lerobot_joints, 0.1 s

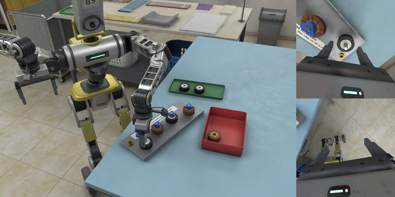R joints -7 129 29 107 132 -94 31, 345 -312 281, 0 0 -100, 0 -100 0, 110. L joints 101 5 -111 55 -70 80 -83, 553 32 68, 0 0 -100, 76 -64 0, 74. Torso joints 375. Base. Camera 1339 -310 891, -73 34 -59, 45 89 -5
{"right_j1.pos": -7.5, "right_j2.pos": 128.7, "right_j3.pos": 28.8, "right_j4.pos": 107.2, "right_j5.pos": 132.1, "right_j6.pos": -93.7, "right_j7.pos": 31.3, "right_grip.pos": 100, "left_j1.pos": 101.0, "left_j2.pos": 4.7, "left_j3.pos": -110.8, "left_j4.pos": 55.4, "left_j5.pos": -69.5, "left_j6.pos": 80.3, "left_j7.pos": -83.1, "left_grip.pos": 67, "t1.pos": 374.6, "forward.pos": 0.0, "left.pos": 0.0, "turn_left.pos": 0.0}

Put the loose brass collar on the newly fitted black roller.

{"right_j1.pos": -7.5, "right_j2.pos": 128.6, "right_j3.pos": 28.8, "right_j4.pos": 107.2, "right_j5.pos": 132.1, "right_j6.pos": -93.7, "right_j7.pos": 31.3, "right_grip.pos": 100, "left_j1.pos": 103.5, "left_j2.pos": 4.1, "left_j3.pos": -109.5, "left_j4.pos": 57.4, "left_j5.pos": -68.7, "left_j6.pos": 82.2, "left_j7.pos": -81.2, "left_grip.pos": 67, "t1.pos": 374.6, "forward.pos": -0.1, "left.pos": -0.1, "turn_left.pos": 0.0}
